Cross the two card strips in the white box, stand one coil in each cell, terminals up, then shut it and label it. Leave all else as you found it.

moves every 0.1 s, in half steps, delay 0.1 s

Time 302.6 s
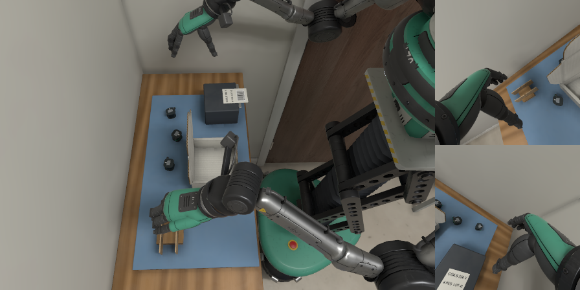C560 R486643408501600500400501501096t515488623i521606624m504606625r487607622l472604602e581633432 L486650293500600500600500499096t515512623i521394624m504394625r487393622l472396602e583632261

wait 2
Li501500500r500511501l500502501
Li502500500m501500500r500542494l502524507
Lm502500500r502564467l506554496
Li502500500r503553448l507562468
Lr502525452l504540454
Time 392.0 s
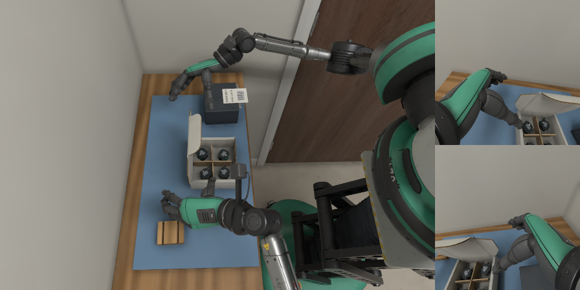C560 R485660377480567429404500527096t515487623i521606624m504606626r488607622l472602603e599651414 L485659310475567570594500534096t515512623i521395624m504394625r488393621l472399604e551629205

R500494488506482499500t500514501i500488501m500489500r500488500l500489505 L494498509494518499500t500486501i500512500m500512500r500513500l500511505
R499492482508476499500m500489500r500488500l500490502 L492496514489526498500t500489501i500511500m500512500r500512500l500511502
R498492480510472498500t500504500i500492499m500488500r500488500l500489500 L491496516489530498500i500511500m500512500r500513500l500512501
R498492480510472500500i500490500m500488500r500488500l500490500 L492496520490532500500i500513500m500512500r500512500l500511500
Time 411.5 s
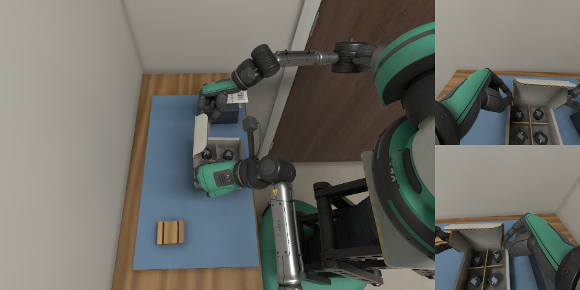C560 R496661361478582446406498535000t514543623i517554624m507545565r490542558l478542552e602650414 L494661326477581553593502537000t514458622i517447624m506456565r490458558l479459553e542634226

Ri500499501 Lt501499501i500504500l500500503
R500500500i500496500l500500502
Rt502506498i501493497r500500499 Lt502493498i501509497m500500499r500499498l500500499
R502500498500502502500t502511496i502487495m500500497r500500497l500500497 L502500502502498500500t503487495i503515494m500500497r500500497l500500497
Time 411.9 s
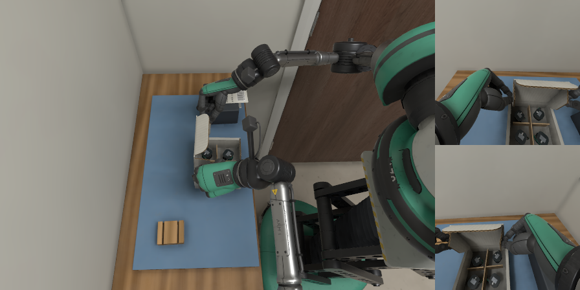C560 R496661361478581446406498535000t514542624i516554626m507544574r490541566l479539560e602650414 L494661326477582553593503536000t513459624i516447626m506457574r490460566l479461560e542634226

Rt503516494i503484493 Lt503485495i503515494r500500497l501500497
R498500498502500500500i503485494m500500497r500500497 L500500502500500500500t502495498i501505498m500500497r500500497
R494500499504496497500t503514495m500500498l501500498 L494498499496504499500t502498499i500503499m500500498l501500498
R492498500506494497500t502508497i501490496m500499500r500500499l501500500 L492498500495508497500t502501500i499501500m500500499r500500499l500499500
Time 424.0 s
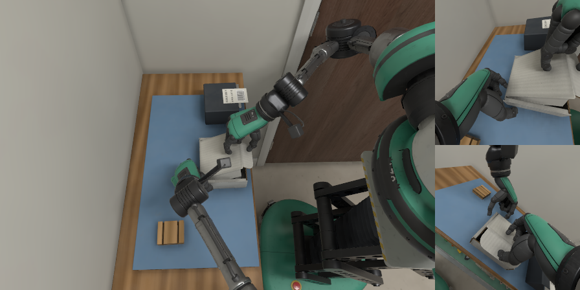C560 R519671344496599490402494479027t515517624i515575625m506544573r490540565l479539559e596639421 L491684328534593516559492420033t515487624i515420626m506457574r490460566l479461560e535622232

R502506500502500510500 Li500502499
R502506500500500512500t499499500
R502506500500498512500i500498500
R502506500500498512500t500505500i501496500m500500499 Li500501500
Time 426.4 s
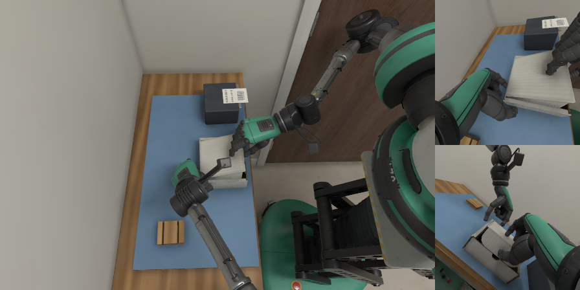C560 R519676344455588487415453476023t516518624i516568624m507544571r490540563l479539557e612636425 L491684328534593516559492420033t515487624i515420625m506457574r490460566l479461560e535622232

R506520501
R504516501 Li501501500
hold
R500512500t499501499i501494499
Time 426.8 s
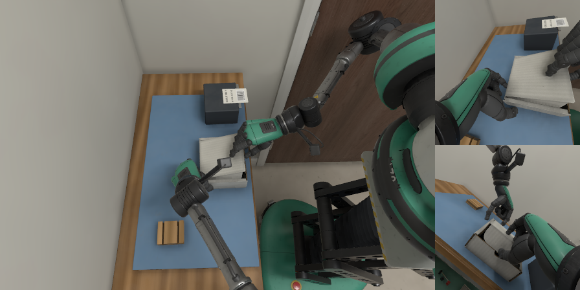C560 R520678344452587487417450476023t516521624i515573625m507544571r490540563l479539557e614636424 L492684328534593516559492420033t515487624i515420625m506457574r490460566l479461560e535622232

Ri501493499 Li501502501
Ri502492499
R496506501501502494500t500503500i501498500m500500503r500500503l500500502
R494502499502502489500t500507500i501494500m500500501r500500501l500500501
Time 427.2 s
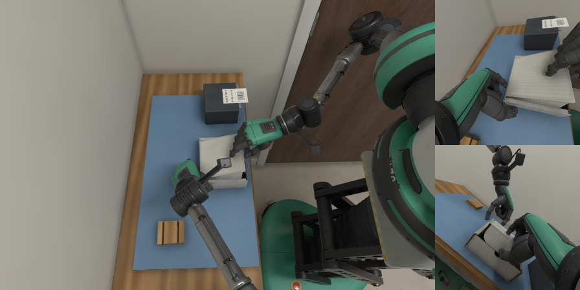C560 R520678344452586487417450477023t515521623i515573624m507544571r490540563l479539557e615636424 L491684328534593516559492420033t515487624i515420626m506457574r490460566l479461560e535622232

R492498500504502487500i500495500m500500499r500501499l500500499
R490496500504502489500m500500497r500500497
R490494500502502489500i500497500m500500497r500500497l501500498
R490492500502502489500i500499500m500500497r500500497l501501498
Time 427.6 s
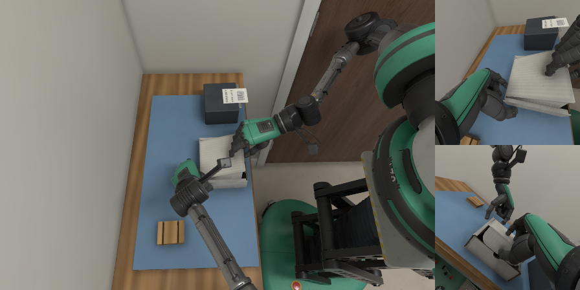C560 R519677344457590489413456477021t515520624i515570624m507544570r490540563l478539557e611637424 L491684328534593516559492420033t515487624i515420626m506457574r490460566l479461560e535622232

R490490500502500491500m500500497
R490492500m500500497r499501498l500501498 Li500502499
R492496500500498500500t501507499r499501498
R494500501499498504500t500505499
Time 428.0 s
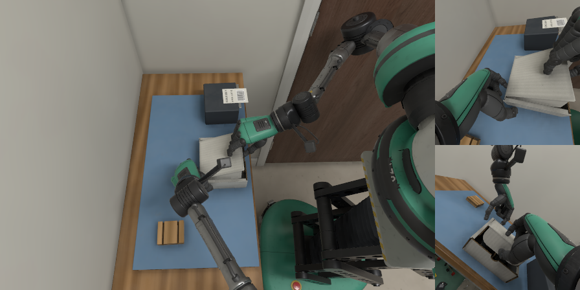C560 R518675344461592490411460476021t515521624i515569624m507544567r490541560l479540555e608637424 L491684328534593516559492420033t515487624i515420626m506457574r490460566l479461560e535622232

R496504501498498509500t500501500m500500501r501500500 Li501502500
R498506500498498509500t500499500r501499501l500500501
R500508500498500509500t500500501
R500508502497500507500t500501500
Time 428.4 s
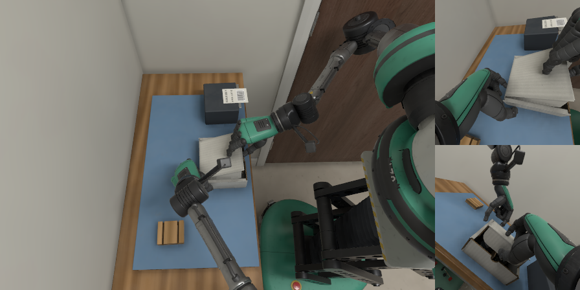C560 R518676344457589488414455476022t515520624i515570624m507544567r491541560l479540554e610637424 L491684328534593516559492420033t515487624i515420625m506457574r490460566l479461560e535622232

R502510502497500507500
R502512502498500509500t500502499l501500500
R504514499498500509500
R504514501499500506500
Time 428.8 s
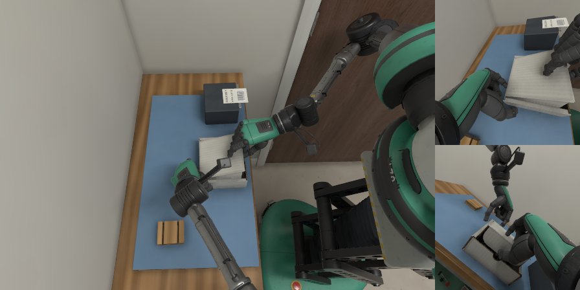C560 R518677344452587486417450476023t516519624i515570624m507544567r491540560l479541555e613637424 L491684328534593516559492420033t515487624i515420625m506457574r490460566l479461560e535622232

R506516501t499503500 Li501503501
R506518501t499504500m500500506r499500505l500499505
R504512499t500508499i501494499m500500504r499500503l500499503
R502506500m500500501r499501500l500499500
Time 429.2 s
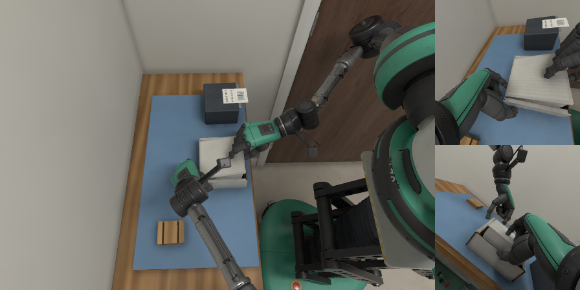C560 R519680344450586486418448477024t516518624i515571625m507543570r490540563l479540557e616639423 L491684328534593516559492420033t515487624i515420626m506457574r490460566l479461560e535622232

Rm500500497r500500497l500500498
Rr500500497l500500498
Rt500505500i501495500l500500499 Li501502499
R500500500501500496500t500502500i500498500m500500501r500500501l501500500
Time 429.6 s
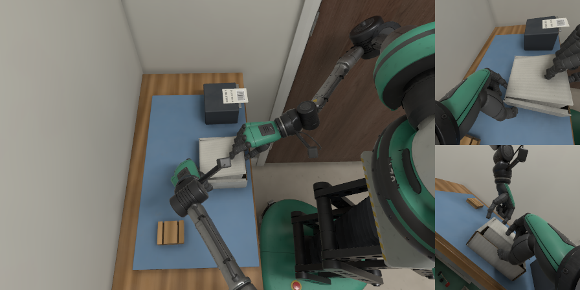C560 R519681344450586486418448477023t516520624i515571625m507544569r490540561l479540556e616639423 L491684328534593516559492420033t515487624i515421626m506457574r490460566l479461560e535622232

R500500500502500491500t500499500i500501500m500500502l500500501
R500498500502500491500t500499500i500502500
R500498502502500491500t500498500i500502500
R502498500502500489500t500497500i500503500 Li501502500
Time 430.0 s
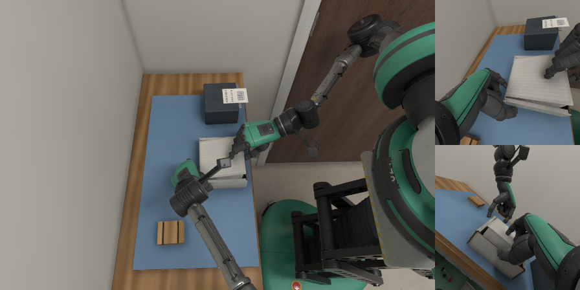C560 R520680344454588487415453476025t516518625i515573625m507543570r490540562l478540556e614638423 L491684328534593516559492420033t515487624i515420625m506457574r490460566l479461560e535622232

R502498500502500489500t500496500i500504500
R502498500502500491500i500504500
R500498502504500491500
R500498502502500491500i500501500
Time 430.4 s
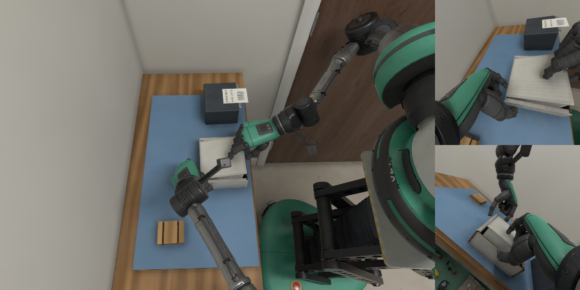C560 R520680344461591489412459475031t516515625i515577625m507544570r490540562l478540556e612637424 L491684328534593516559492420033t515487624i515421625m506457574r490460566l479461560e535622232

R502498500502500489500m500500501r500500501l501500501 Li500501500
R502498500502500489500r500500502 Li500500501
R502498500502502491500m500500501
R502498500502502491500
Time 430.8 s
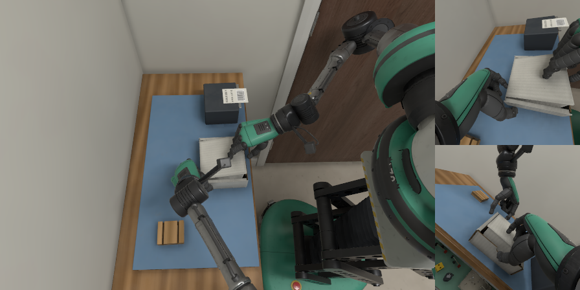C560 R520680344466594490410465475032t516514625i515578625m507543571r490540563l479540557e609636424 L491684328534593516559492420033t515487624i515421625m506457574r490460566l479461560e535622232

R502498500502500489500
R502498500502500489500
R500500502502500491500 Li500500499
R502500502504500491500
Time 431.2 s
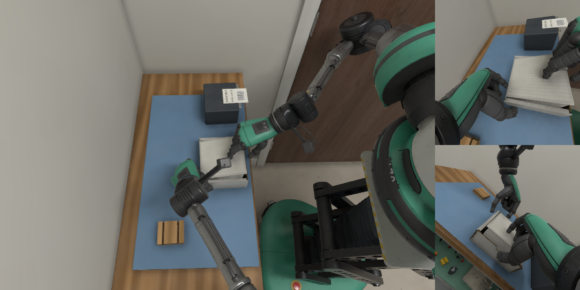C560 R521680344473596492407472475033t516514625i515580625m507543571r490540564l479540557e607637424 L491684328534593516559492420033t515487624i515421626m506457574r490460566l479461560e535622232

R502500502504500489500i501497500
R502500500502500489500i501496500
R500500502502500489500i501494500
R502500502502502489500i500494500
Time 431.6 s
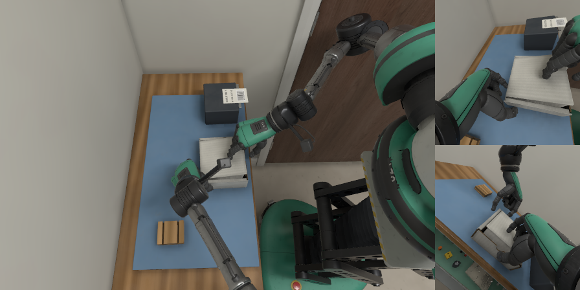C560 R521680345480598494406479474033t516514625i515580625m507543571r490540564l479540557e605637424 L491684328534593516559492420033t515487624i515421625m506457574r490460566l479461560e535622232

R502498500502502491500i500494500 Li500499500
R502500500502500491500
R500500502504500489500
R500500502504500489500
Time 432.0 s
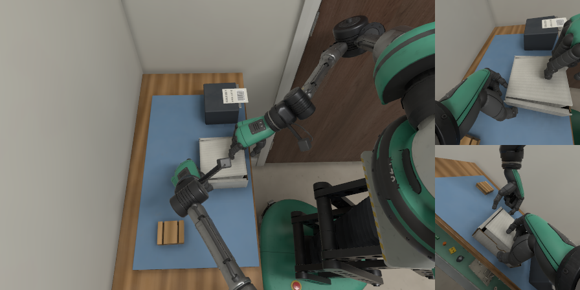C560 R522680345486599496404486475031t516514625i515577625m507543571r490540564l479540557e602638423 L491684328534593516559492420033t515487624i515420625m506457574r490460566l479461560e535622232

R500500500502500491500
R502500500502500491500
R502500502502500489500
R502498502502500489500
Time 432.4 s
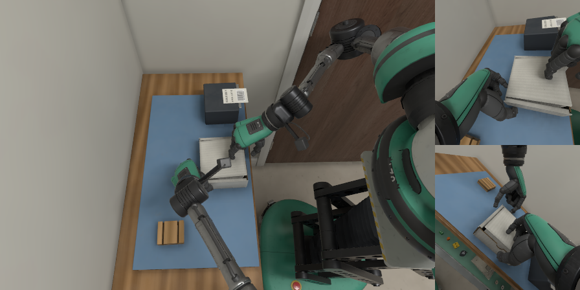C560 R522679345492600498404491474031t516514625i515577625m507543571r490540564l479540557e600640422 L491684328534593516559492420033t515487624i515420625m506457574r490460566l479461560e535622232

R502500502502502489500i500498500
R500500500502502491500
R500500500504500491500
R502500500504500489500i500499500
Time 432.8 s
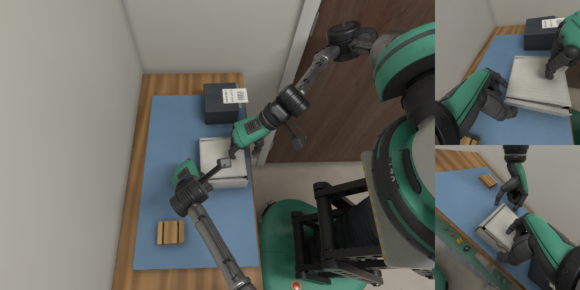C560 R523679345499600500403499475031t516514625i515576625m507543571r490540564l479540557e597641421 L491684328534593516559492420033t515487624i515420625m506457574r490460566l479461560e535622232

R502500500502500489500e483500497
R502502502502500491500i500499499
R500506502502500491500i500500499
R502512502
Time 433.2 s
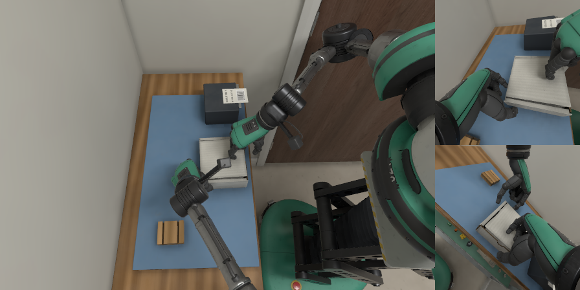C560 R523679345505600501403505475031t516514625i515577625m507543571r490540564l479540557e594641420 L491684328534593516559492420033t515487624i515420625m506457574r490460566l479461560e535622232

R502518502
R502516502
hold
hold
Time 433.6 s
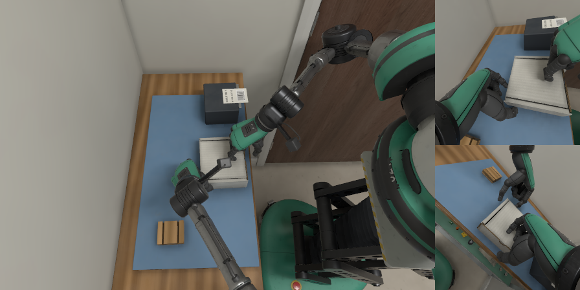C560 R523682345507600502403508475032t516514625i515578624m507543571r490540564l479540557e594642419 L492684328534593516559492420033t515487624i515420625m506457574r490460566l479461560e535622232

R500480502500504498500t499503500i500497501m500500503r500500502l500499502
R501460504497508496500t499509500i500492501
R501458508493518495500t499512500i500489501l500500502
R503474514491526494500t500512500i500490500
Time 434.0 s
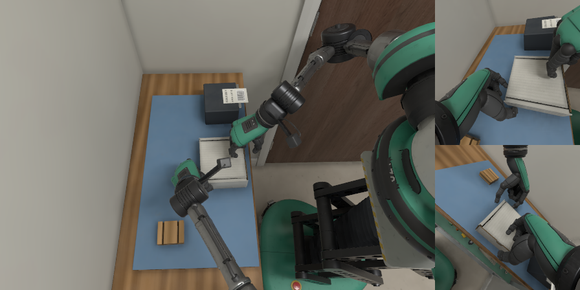C560 R524677346509600500403509479024t515519625i515573625m507543574r490540565l479539559e593641419 L491684328534593516559492420033t515487624i515420625m506457574r490460566l479461560e535622232

R501486518488532492500t500504500i500495500
R503492518488534490500t500504500i500497500 L500496500t500497500i500503500
R503498518488536490500t500502499i500496499 L496478499t500492500i500508500
R503500518488536490500t501507498i501492498m500500498r500500498l500500498 L491456496498496500500t500488500i500512500
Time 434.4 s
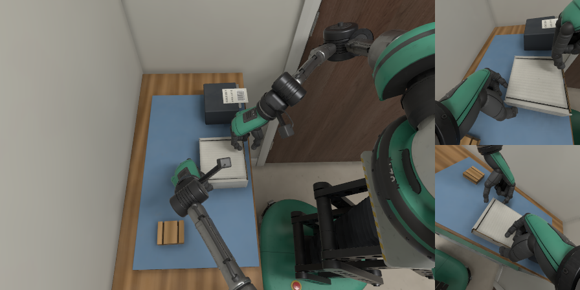C560 R524674349514598489401514501013t515527625i515566626m507543574r490540566l479539560e594641420 L491684328534593516559492420032t515485624i515421625m506457574r490460566l479461560e535622232

R504502520486534490500t500501500i500498500m499500500r500500501l501500500 L499446496496488503500t500488500i500511500
R504502520486534490500t500504499i500496499m500500499r500500499l500500499 L511450496495476505500t500496500i500504500
R503502518488536490500t499498501i499504501m500500501r500500501l500500501 L520466496495468505500t501496499i501504499l500500499
R505502517488536490500 L522480496493464507500t500499500i500501500l500501500e500454480
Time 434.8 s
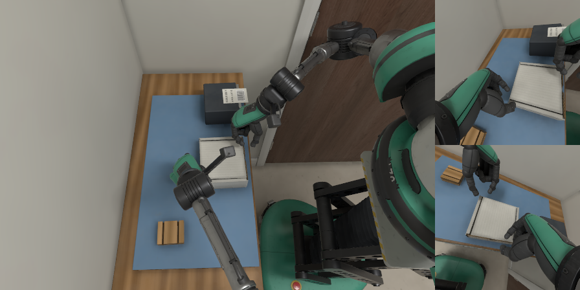C560 R525674352516596476405522524006t515531624i516561625m506543573r490540565l479539559e597640421 L492674327530594518568492427016t515475625i515431625m506457574r490460566l479461560e535616229

R503504518488534490500t500498501 L524492498491462508500t500496500i499503500l500501500
R504504520488534490500 L522494498491460508500i499502501l500500501
R504506520486534490500 L524498498493460507500t500501500i500501500
R506504519486534490500 L522496498493460507500t501494499i501505499l500499499
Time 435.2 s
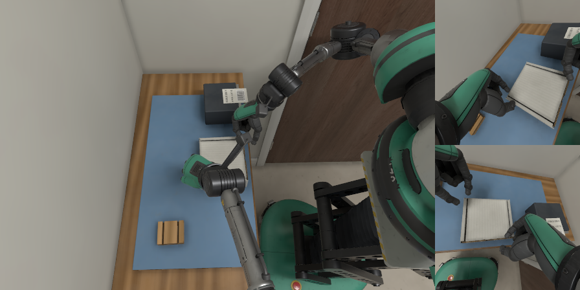C560 R526675355515592465414530542010t515529624i515564625m507543574r490540566l478539560e599641421 L496672327522596519583492445012t515472624i515433625m506457574r490460566l479462560e535608225

R505504517488536490500 L522494498493460507500t500499500i500502500l501500500
R505504517488536490500 L522494500493460507500t500495499i500505499l500500499
R505504517488534490500 L522496498493460507500t500493498i501508498m500500497r500500497l500500498e493492526
R504504520488534490500 L522496498491462508500t500502500i500499500m500500501r500500501l500500501e491492530
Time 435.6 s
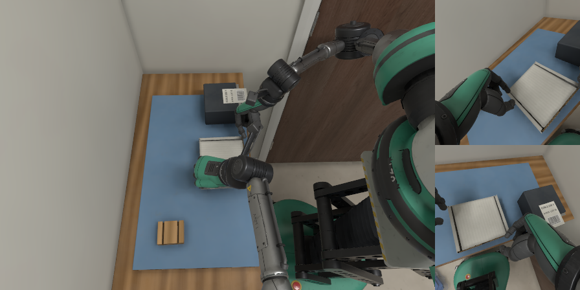C560 R527676359510587452432542560010t515529625i515564625m507543574r490540566l478539560e603641422 L501671326510598519597495474006t515468624i515437625m506457574r490460566l479461559e534607227

R504502520486534490500 L520496498491464508500m500500501r500500501l500500501e491492536
R505504517486534490500 L520498500493466505500
R506502519488536490500 L514498499495474505500i499498501
R506502519488536490500e516498501 L510498500496482503500
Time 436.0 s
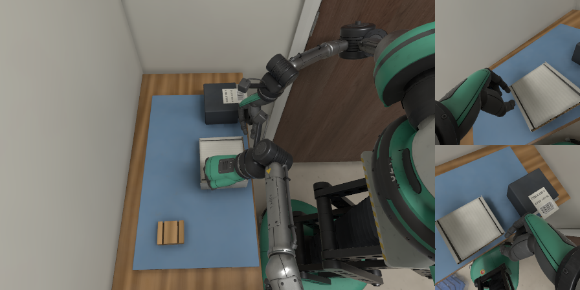C560 R527676362504582443449551569010t515529625i515564625m507543574r490540566l478539560e606641422 L504671326502599515600499497009t515470624i516436625m506457574r490460566l478461560e533605234

R506502519486534490500 L506500499
R508500519486534490500
R508500519488534490500
R508500521488534490500 L500500500500500500500
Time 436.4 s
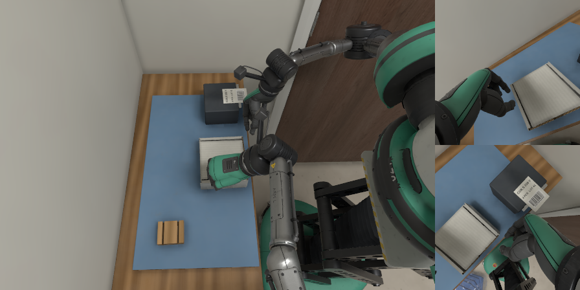C560 R528676366492576435474561575010t515529625i515564625m507543574r490540566l478539560e610641421 L505671326499599514600500505010t515471624i515435626m506457574r490460566l478461560e532605236

R508500523486534490500
R508500523486536490500
R509498525486536490500
R509498525488534490500
